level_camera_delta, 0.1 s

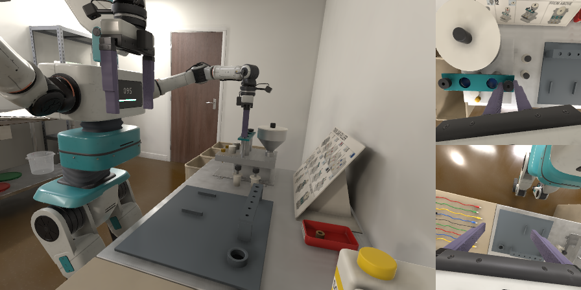R -194 47 528, 0 100 0, 22 0 97, 128. L 128 181 975, 0 100 0, -12 0 -99, 28. Base. Camera 394, 1 24 97, 100 -6 0

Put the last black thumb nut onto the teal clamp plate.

R500500500 L500502500500556501472 B500500500
